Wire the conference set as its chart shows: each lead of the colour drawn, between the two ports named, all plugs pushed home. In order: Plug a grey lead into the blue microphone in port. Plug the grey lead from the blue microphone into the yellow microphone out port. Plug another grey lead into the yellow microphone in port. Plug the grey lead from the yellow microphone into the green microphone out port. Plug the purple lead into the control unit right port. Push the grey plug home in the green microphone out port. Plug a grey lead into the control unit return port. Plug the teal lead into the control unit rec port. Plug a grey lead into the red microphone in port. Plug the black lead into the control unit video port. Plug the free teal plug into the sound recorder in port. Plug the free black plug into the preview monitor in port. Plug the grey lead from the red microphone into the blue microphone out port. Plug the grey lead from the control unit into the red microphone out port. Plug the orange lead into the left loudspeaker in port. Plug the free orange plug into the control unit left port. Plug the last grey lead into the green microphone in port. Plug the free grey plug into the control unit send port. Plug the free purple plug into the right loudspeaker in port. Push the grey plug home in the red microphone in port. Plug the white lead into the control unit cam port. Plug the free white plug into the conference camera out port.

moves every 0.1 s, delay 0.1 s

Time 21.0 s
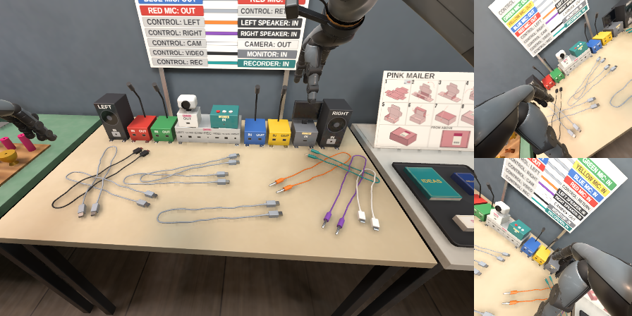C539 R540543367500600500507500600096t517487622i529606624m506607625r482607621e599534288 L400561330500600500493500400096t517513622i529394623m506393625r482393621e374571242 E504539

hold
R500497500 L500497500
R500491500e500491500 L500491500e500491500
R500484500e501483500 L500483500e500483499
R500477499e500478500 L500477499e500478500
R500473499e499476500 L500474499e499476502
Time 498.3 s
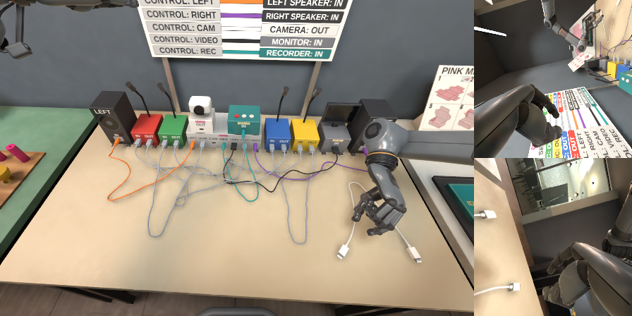C550 R576621300447573457526466410013t517526623i525567625m506544575r487540567e615542278 L445532370531541586406526522005t517469623i525438625m506456575r487460567e376536259 E500550

R493523489500485499500 L454516495491490501500
R494527490500489499500e490510514 L454517493490490500500
R495524493500493500500e491510512 L454518491489490500500
R497517496501496500500e494508507 L456519490489490500500
R499510497 L460518489490491499500
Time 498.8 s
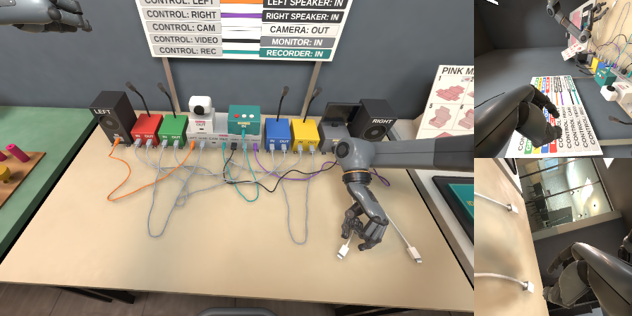C550 R573633295459573446545465418013t517526623i525567625m506544575r487540567e610547286 L419541367514557581404527498005t517469623i525438625m506456575r487460567e376526245 E500550

R499503498 L465516488491492499500
R500501499 L471514488492493499500
L477510491494495499500
L488506495497497500500
L496502499
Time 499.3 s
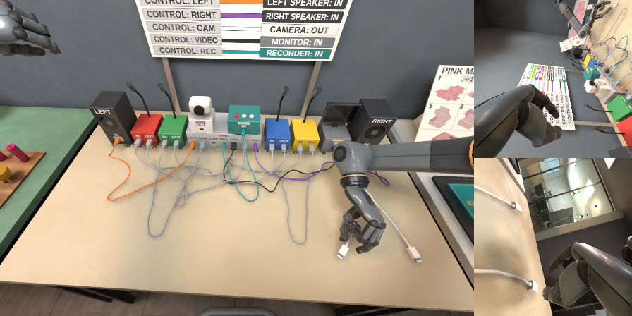C550 R573635294459574446545466418013t517526623i525567625m506544575r487540567e609549287 L402549361506568573405527483005t517469623i525438625m506456575r487460567e378519237 E500550

hold
R500500500 L501500500
R499501500
R499507500499500505500
R499513500499500509500
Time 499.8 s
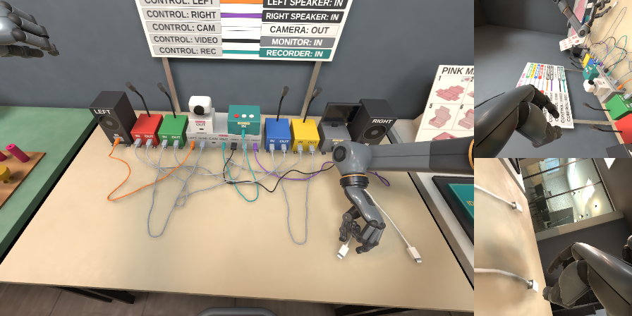C550 R573636295459574446546466418013t517526623i525567625m506544575r487540567e609549287 L402549361505568573405527482005t517469623i525438625m506456575r487460567e379519237 E500550

R500515500500500509500
R500515500500500507500
R500512500
R500509500
R500506500
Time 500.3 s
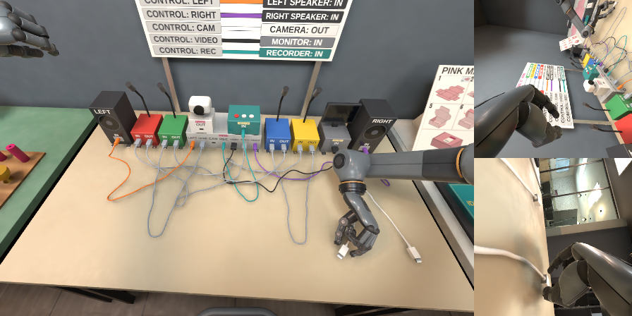C550 R572643295450568446550471418013t517526623i525567625m506544575r487540567e608554287 L402549361505568573405527482005t517469623i525438625m506456575r487460567e378519237 E500550

R500505499
Rt502498501
R500503499500500500500t503497501
Rt503502501i500496500
Rt503503501
hold
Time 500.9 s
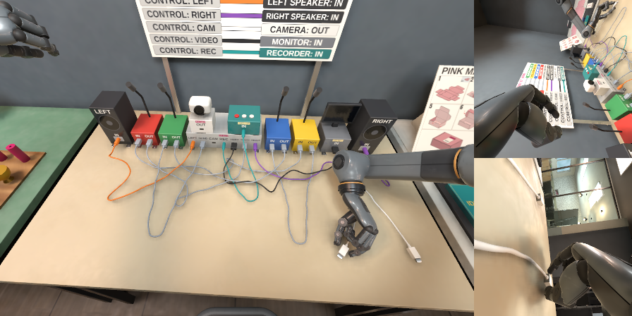C550 R572644295450568446550472418010t514529623i525566625m506544575r487540567e608555288 L402549361505568573405527482005t517469623i525438625m506456575r487460567e379519237 E500550

Rt503504500i500496500
Rt503504500i500496500
Rt503504500i500496500
R501502498t503504499i500496499
Rt504513496i499487495m500500497r500500497
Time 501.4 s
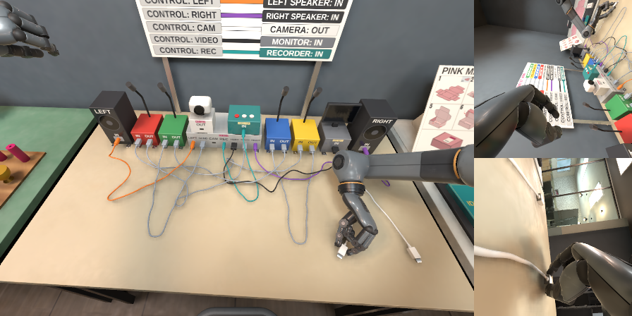C550 R572644295450568446550472418004t514532624i525561625m506544575r487540567e608556288 L402549361505568573405527482005t517469623i525438625m506456575r487460567e379519237 E500550

Rt505522491i498479490
Rt505524490i498478489m500500497r500500497
Rt506524491i498478490m500500497r500500497
Ri498478490m500500497r500500497
Rm500500497r500500497
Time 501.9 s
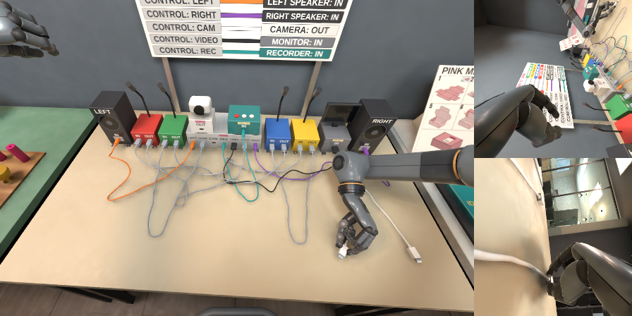C550 R572645295450568446550472418000t512535622i525559624m506544571r487540563e608556288 L402549361505568573405527482005t517469623i525438625m506456575r487460567e379519237 E500550

Rm500500497r500500497
hold
R500494499t508523491m500500497r500501497
R500484499
R501471500500502500500t508516495i499483493m500500497r500501498
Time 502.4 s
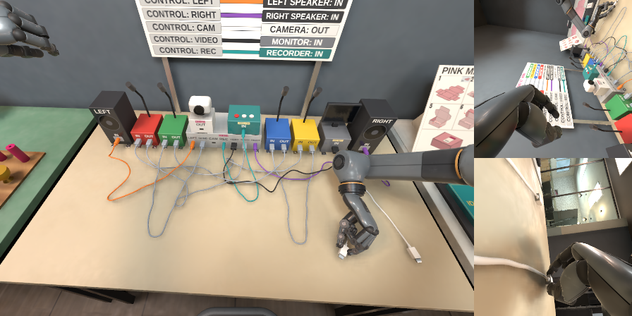C550 R572643294450568446550471418000t512535622i525559624m506544566r487541558e608555287 L402549361505568573405527482005t517469623i525438625m506456575r487460567e379519237 E500550

R501461501500503500500t507509498i499490497r500501499
R497456503500506500500t507512497i499488496m500501498r500501499e512473486
R491455507500511500500t506515495i499485494r500501499e510476486 Le499502500
R486461511500515500500t504518494i498482493e508481487
R482471514499517500500t504520493i498479491e506491490
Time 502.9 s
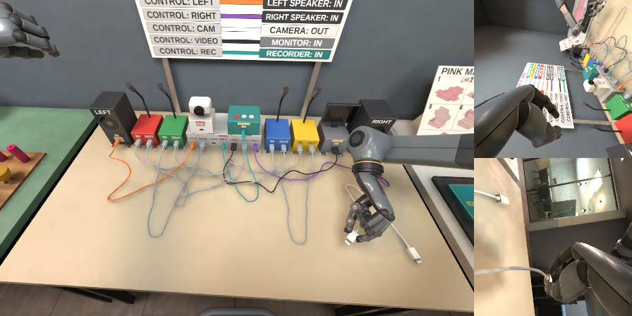C550 R569621297443568454538472412002t516534623i525560625m506545563r486542556e614543281 L402549361505568573405527482005t517469623i525438625m506456575r487460567e378519237 E500550

R479480516499518500500t504523491i498477489e503496495
R478488516499519501500t505524491i498477489
R477490517500519501500
R476492517500519500500
R476493517500519500500
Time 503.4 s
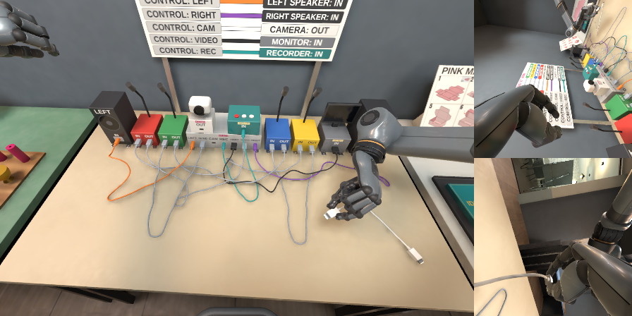C550 R557612307431568475506472404001t512535623i525559624m506545563r486543556e616540277 L402549361505568573405527482005t517469623i525438625m506456575r487460567e378519237 E500550

R477494516500519501500
R476494517500519501500
R476494517501519500500t509523491i498477489
R476495516501519500500
R475496517500520501500
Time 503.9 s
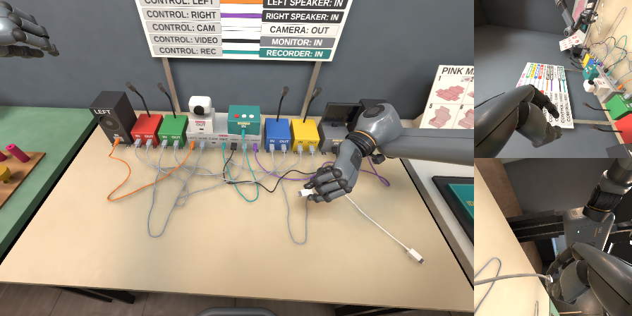C550 R544608317427568501473472408001t512535623i525559624m506545563r486543556e617540275 L402549361505568573405527482005t517469623i525438625m506456575r487460567e378519237 E500550

R475498517500520501500e502497496
R474499518501519500500
R474499518501519500500
R474500518501519500500
R474502518501519500500
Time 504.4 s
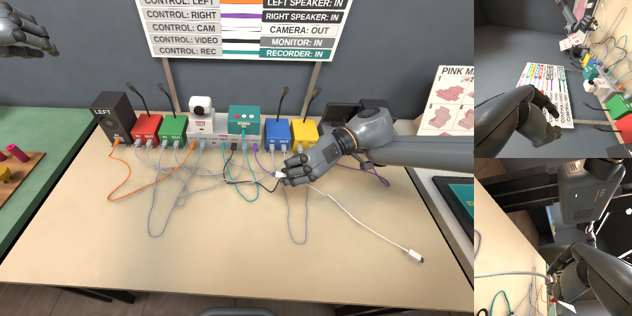C550 R530607328432568526442471424001t513535623i525559624m506545563r486543556e618539273 L402550361505568573405527482005t517469623i525438625m506456575r487460567e378519237 E500550

R473502518501519501500
R472503518501519501500
R471505519501520500500
R471506519501520500500
R471507520501520501500
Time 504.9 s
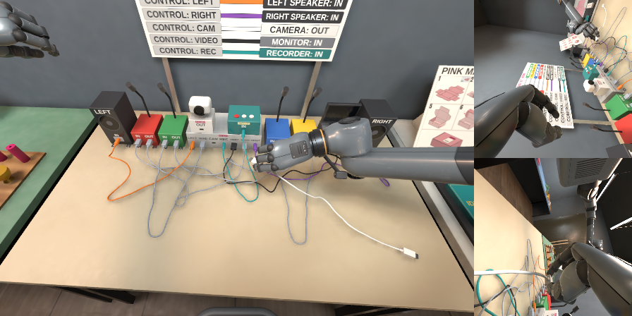C550 R516609340445568549419471449001t513535623i525559624m506545563r486543556e617543275 L402550361505568573405527482005t517469623i525438625m506456575r487460567e378519237 E500550

R471509520501519501500
R471510521501519500500
R472511521501520500500
R472511522501520500500
R473512523501520500500
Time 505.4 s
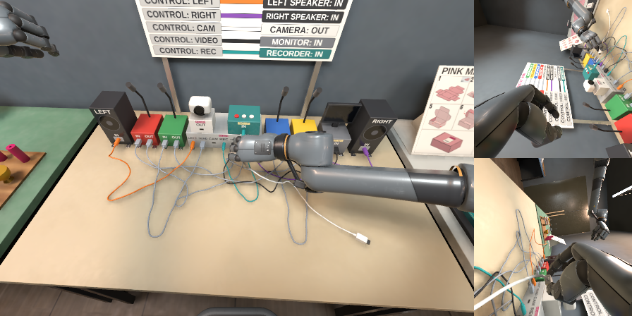C550 R501615351465568564406471480001t513535623i525559624m506545563r486543556e613562280 L402550361505568573405527482005t517469623i525438625m506456575r487460567e378519237 E500550

R472512523501520500500
R472513523501521500500
R472513522501521500500
R473516523501519500500
R474521525501518500500
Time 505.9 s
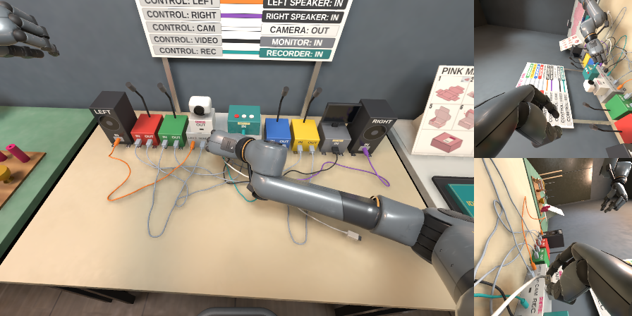C550 R486622364490568572405472514001t513535623i525559624m506545563r486543556e593594281 L402550361505568573405527482005t517469623i525438625m506456575r487460567e378519237 E500550

R480525523500514500500t509523491
R489527519500508500500
R497525515
R499521510
R500515507t508521492i498479490
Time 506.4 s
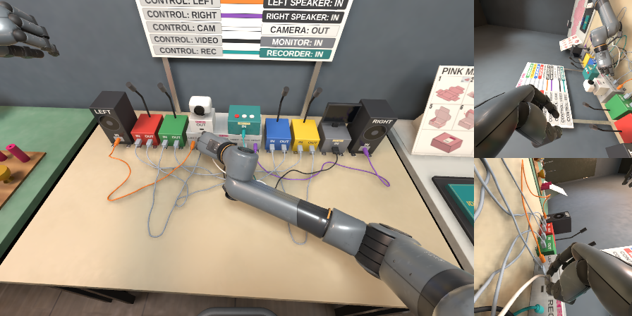C550 R479635375502568573409471530001t514535623i525559624m506545563r486543556e572606279 L402550361505568573405527482005t517469623i525438625m506456575r487460567e378519237 E500550

R500510505t508513496i499487495
R500505503t508510497i499490496
Rt507510497
Rt504511497
Rt502511497
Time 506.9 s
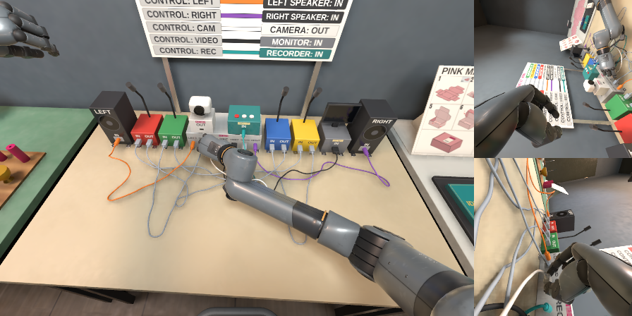C550 R479639377502568573409471530003t518533623i525561624m506545563r486543556e569608278 L402550361505568573405527482005t517469623i525438625m506456575r487460567e378519237 E500550

hold
hold
R500502501502497495500
R501504502504494491500
R502502504503495494500t501511497
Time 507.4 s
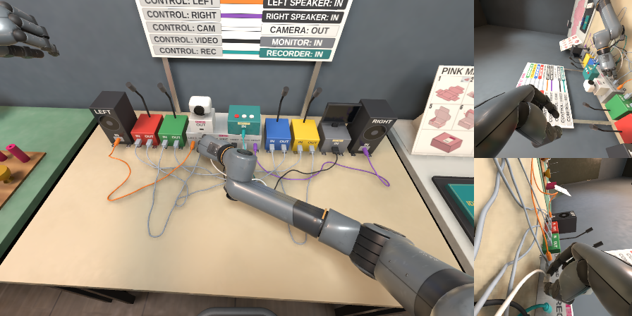C550 R480639377503566575407475526003t517533623i525560624m506545563r486543556e569607279 L402550361505568573405527482005t517469623i525438625m506456575r487460567e378519237 E500550

R501500504
R500500505
R500500505
R500500504
R501501504t502515496i499488496
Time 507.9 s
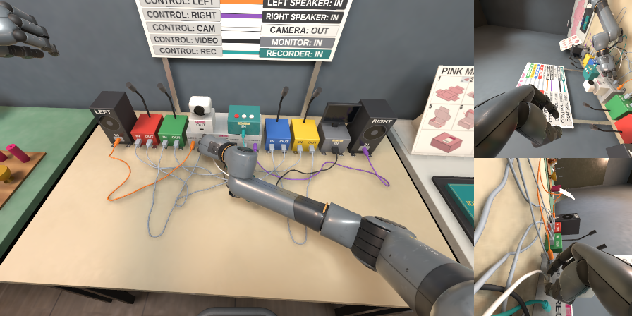C550 R480639379503565576405478523003t516533623i525560624m506545563r486543556e570605282 L402549361505568573405527482005t517469623i525438625m506456575r487460567e378519237 E500550

Rt502517494i499486495
Rt503520493i499484494
Rt504523492i499482493
Rt504524491i498480491
Rt505525490i498479490
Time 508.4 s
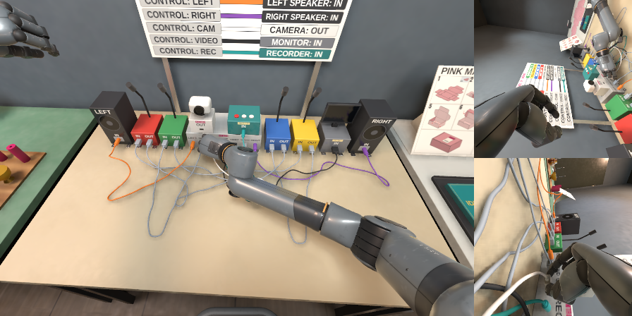C550 R480640380503565576405478523002t514533623i525559624m506545563r486543556e570604283 L402549361505568574405527482005t517469623i525438625m506456575r487460567e378519237 E500550

hold
Rt507525490
hold
hold
R500500500
R500499496
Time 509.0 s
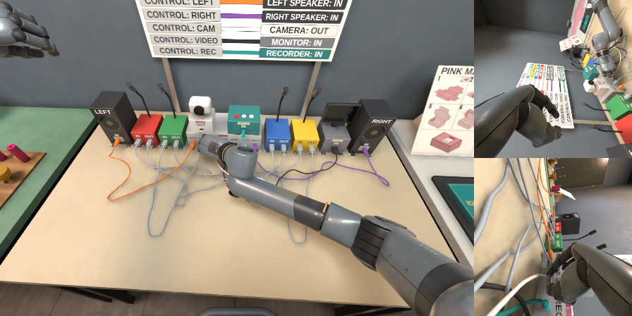C550 R480639379503565576405478523001t512534623i525558624m506545563r486543556e570604283 L402549361505568573405527482005t517469623i525438625m506456575r487460567e378519237 E500550

R500500494
R500499494t508517494i499485494
Rt507510497i499492497
R500500499
hold
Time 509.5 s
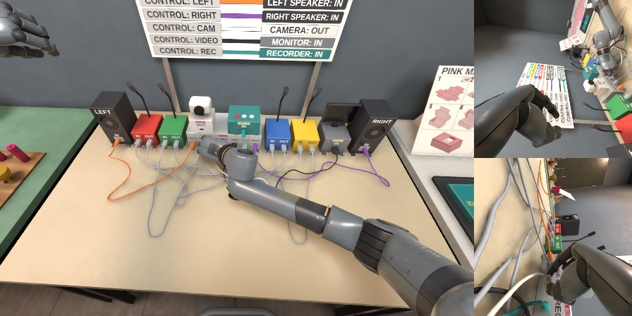C550 R480639377503565576405478523002t514534623i525560624m506545563r486543556e571605281 L402549361505568573405527482005t517469623i525438625m506456575r487460567e378519237 E500550

Rt504510497
hold
hold
R501500500499501504500
R503501501499503509500
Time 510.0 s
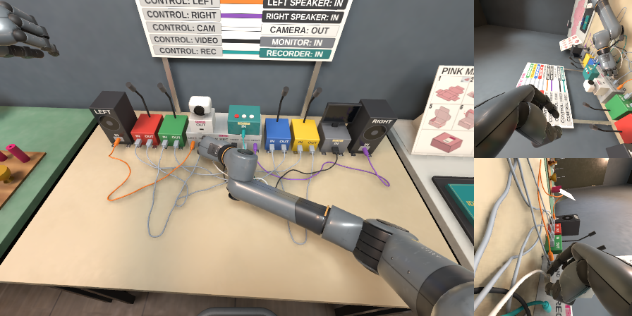C550 R480639377503565576405477523002t515534623i525561624m506545563r486543556e571605281 L402550361505568573405527482005t517469623i525438625m506456575r487460567e378519237 E500550

R504502502499503511500
R503501502499503510500t502511497i499488496
R502500503500502506500t502510497i499489496
R500500504
R500500505
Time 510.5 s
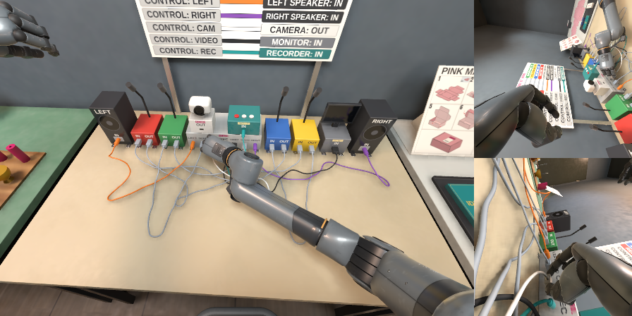C550 R481640378496566575411464528002t515534623i525560624m506545563r486543556e568611274 L402550361505568573405527482005t517469623i525438625m506456575r487460567e378519237 E500550

R500500505
R501501504t503512497i499489496
R501501504t502515496i499486495
Rt503517495i499484494
Rt503519493i499481492
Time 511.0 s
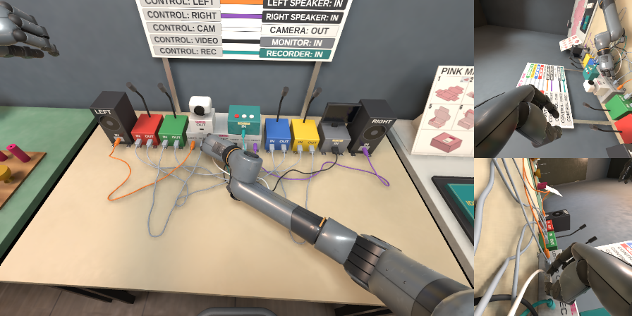C550 R480640380496566575411463527002t515534623i525560624m506545563r486543556e567611275 L402549361505568574405527482005t517469623i525438625m506456575r487460567e378519237 E500550

R502501504t503522492i498479491
Rt503524491i498477490
hold
hold
Rt506523491
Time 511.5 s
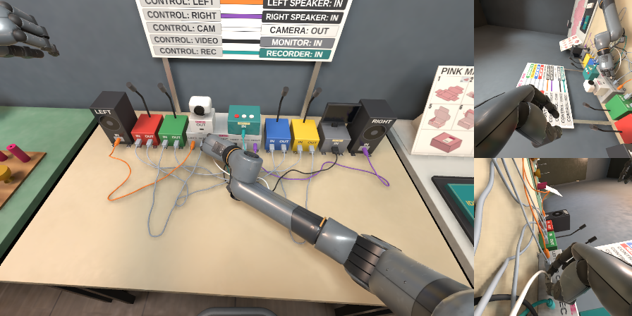C550 R480640380496566575411463527001t513535622i525559624m506545563r486543556e567611275 L402549361505568574405527482005t517469623i525438625m506456575r487460567e378519237 E500550

hold
R501501500
R501500497
R500500495
R500500495t507516495i499484493
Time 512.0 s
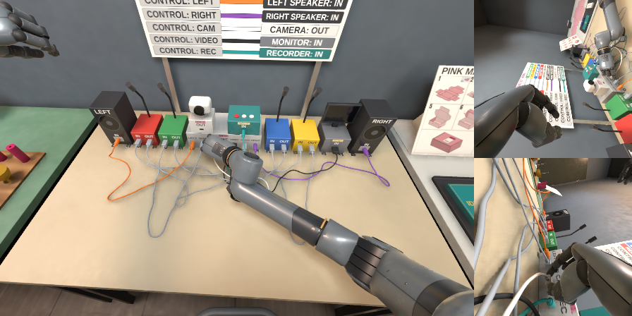C550 R481640378496566575411463528000t512535622i525559624m506545563r486543556e567611274 L402550361505568573405527482005t517469623i525438625m506456575r487460567e378519236 E500550

R500500496t506509498i499491496
hold
R500500500
Ri499490497
hold
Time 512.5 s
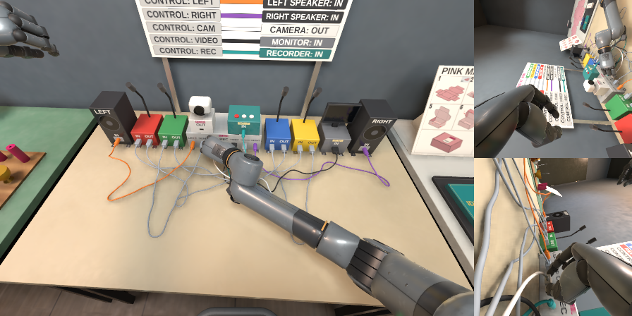C550 R481640377496566575411463527002t514533623i525560624m506545563r486543556e568611273 L402550361505568573405527482005t517469623i525438625m506456575r487460567e378519237 E500550

hold
hold
hold
R498499501501502499500e497501500
R497499501502504498500
R498499502
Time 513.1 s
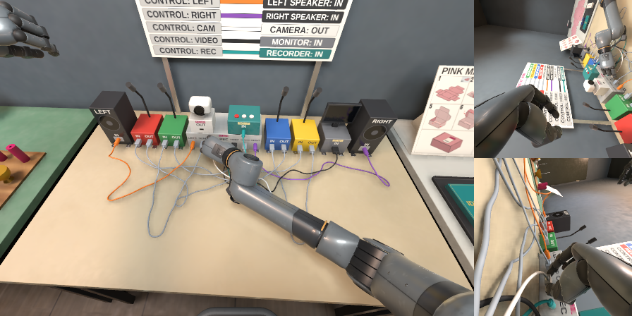C550 R480640377497566575411464528003t514533623i525560624m506545563r486543556e567611273 L402549361505568573405527482005t517469623i525438625m506456575r487460567e378519237 E500550

R500500504
R500500505
R500501505
R500500504
Rt503512497i499489496
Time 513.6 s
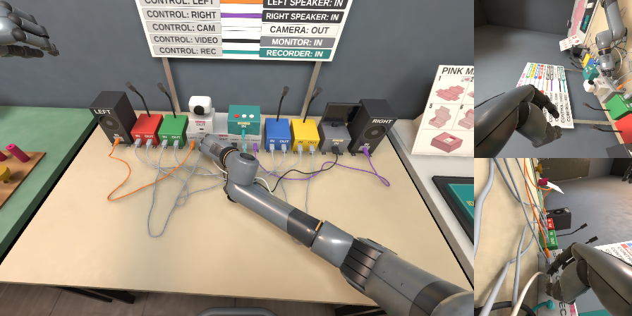C550 R480640379500565576411465530003t514533623i525560624m506545563r486543556e564612274 L402549361505568573405527482005t517469623i525438625m506456575r487460567e378519237 E500550

R501500503t504515496i499486495
R501501503t504517494i499484493
Rt504520493i498482492
Rt504522492i498480491
Rt505525491i498478490
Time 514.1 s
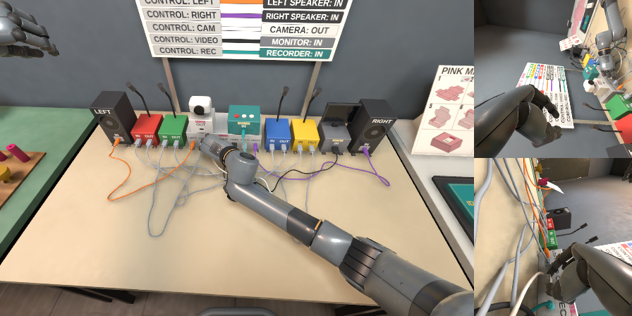C550 R480640380500565576411464530002t514534623i525559624m506545563r486543556e564612274 L402549361505568573405527482005t517469623i525438625m506456575r487460567e378519237 E500550

hold
Rt507524491
hold
R500500502500500499500
R500500502500500498500
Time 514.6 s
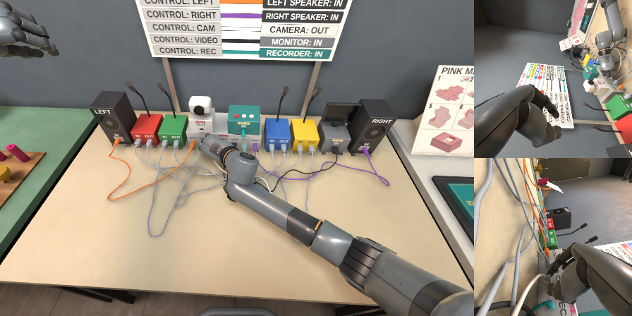C550 R480640380500565576411465530001t512534623i525558624m506545563r486543556e564612274 L402549361505568573405527482005t517469623i525438625m506456575r487460567e378519237 E500550

R500500504
R500501506
R501502507
R501502508
R501502509
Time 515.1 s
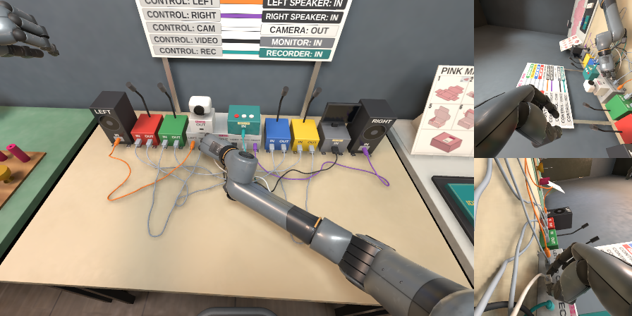C550 R480640381501565576411466530001t512534623i525558624m506545563r486543556e564611276 L402549361505568574405527482005t517469623i525438625m506456575r487460567e378519237 E500550

R501503510
R502503511
hold
R502502508t508525490
R502502507
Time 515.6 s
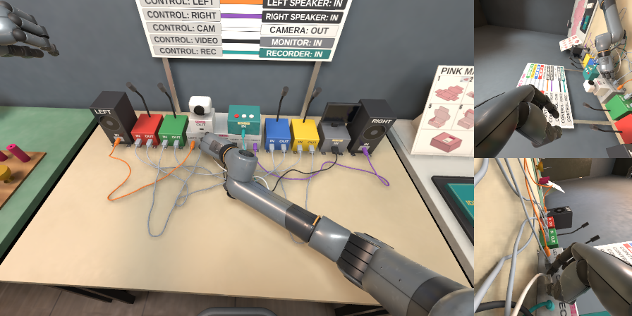C550 R480640382500565576411466530001t513534623i525558624m506545563r486543556e563610277 L402549361505568574405527482005t517469623i525438625m506456575r487460567e378519237 E500550

R502501504
R501500501
R501499499
R501499497
hold
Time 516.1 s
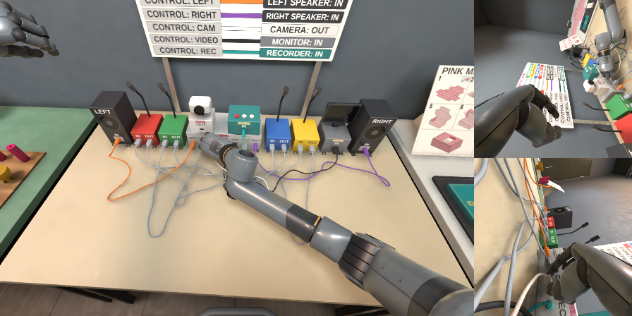C550 R480639381501565576411466530001t513534623i525559624m506545563r486543556e564610276 L402549361505568573405527482005t517469623i525438625m506456575r487460567e378519237 E500550

Rt508521492i498480491
Rt508524491i498478489
hold
Rt506518494i498483493 L498499499
Rt502506498i499494498 L487499498
R500498497t500499500i500501500 L473500497
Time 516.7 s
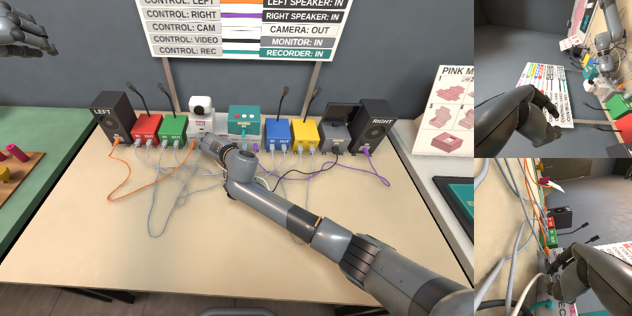C550 R480639381501565576411466530001t513535623i525560624m506545563r486543556e564611275 L401549361505568573405527482005t517469623i525438625m506456575r487460567e378519236 E500550

R500491493t500498500 L461502495
R499482487t500499500 L455504495
R499473479t500499500i500499500 L455507495
R501469473500501500500t502493500i501506500m500499505r500499504 L459510496
R513472468500506500500t503493501m500498507r500497506 L465510497
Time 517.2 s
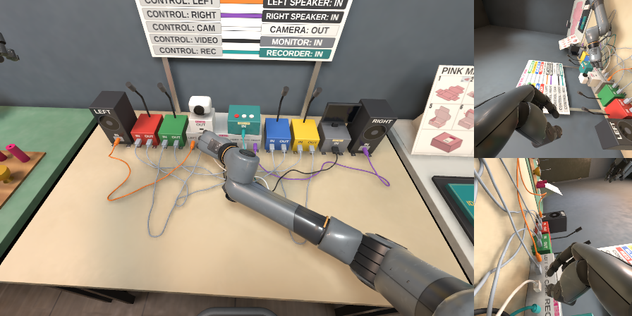C550 R480631374501565576411466530004t513533623i525561625m506545563r486543556e569610275 L379552359506568573405527482005t517469623i525438625m506456575r487460567e377521238 E500550

R525479466500511499500t503494501m500498507r500497507 L473508498
R536486466500515499500m500500506r500499506 L485505498
R542491468500517500500t501499500m500501505r500500504e516510465
R544494470499518500500r500501503 L500499500
R544495471499519499500
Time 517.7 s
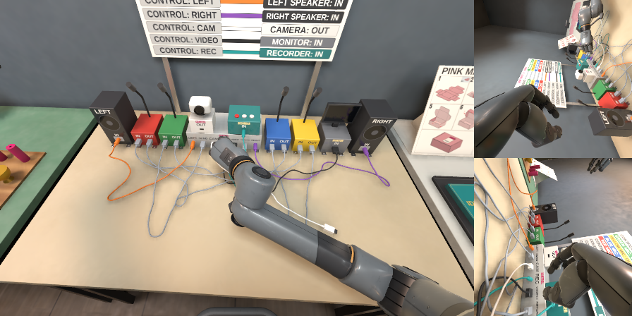C550 R496622355518565574420466549013t516526624i525567624m506544574r487540565e579614261 L369555358506568573405527482005t517469623i525438625m506456575r487460567e376525241 E500550

R541496472499520499500
R537497474499520499500
R534498477499520499500
R532499479500521499500
R529500481500521499500e491505483
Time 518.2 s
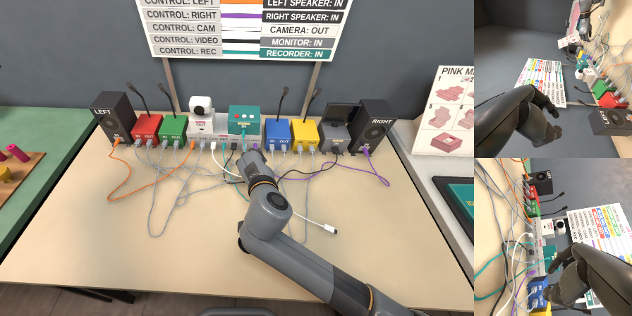C550 R517620341543566562442468575013t516526623i525567624m506544575r487541566e581618244 L369555358505568573405527482005t517469623i525438625m506456575r487460567e376525241 E500550

R526501482499520499500e490505487
R524501484499520499500e487505489
R522501485499520500500e485505490
R521502486499520500500e484505492
R521503486499520500500e484504494
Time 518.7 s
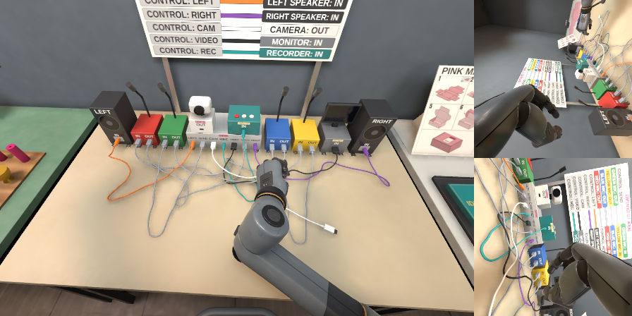C550 R531620331562567542472468591013t516526623i525567624m506544575r487541566e576620236 L369554358505568573405527482005t517469623i525438625m506456575r487460567e376525241 E500550

R520503487499520499500
R519503488499520499500
R519503488499520500500
R518503488499520500500
R518503489499519500500
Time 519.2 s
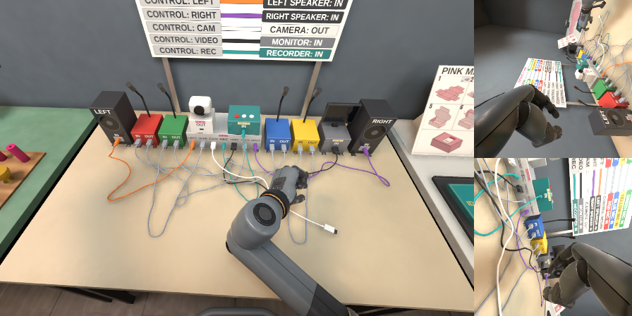C550 R542621323572567516507470595013t516526623i525567624m506544575r487541566e567622233 L369554358505568573405527482005t517469623i525438625m506456575r487460567e376525241 E500550

R519503489499519500500
R520504488499520500500
R520506488499519500500
R521510487499519500500
R522513486500519500500
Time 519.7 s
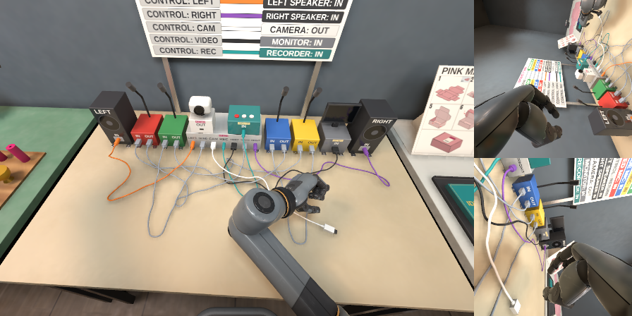C550 R553624315573567488541471587013t516526623i525567624m506544575r487541566e560623233 L369555358505568573405527482005t517469623i525438625m506456575r487460567e376525241 E500550

R520519487500514500500e501500493
R518524489500509500500
R514522492500506500500
R508516495500504500500
R504509497
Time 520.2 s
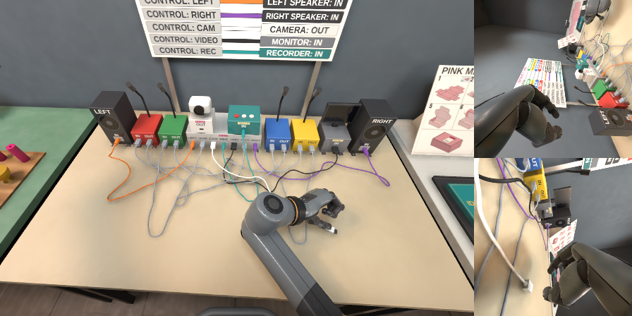C550 R562634309569568473558471576013t516526623i525567624m506544575r487541566e560623228 L369554358505568573405527482005t517469623i525438625m506456575r487460567e376525241 E500550

R502504499
hold
R500501500
hold
hold
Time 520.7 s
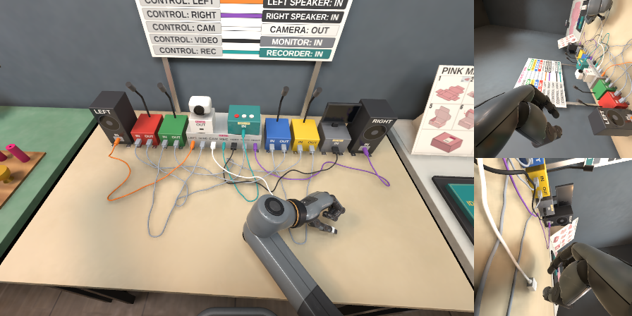C550 R562636308568568473559471575013t516526623i525567624m506544575r487541566e560623227 L369554358505568573405527482005t517469623i525438625m506456575r487460567e376525241 E500550

hold
R501506499500502500500
R503513498500503500500
R503515498500503501500
R502514499500503501500
R501511500
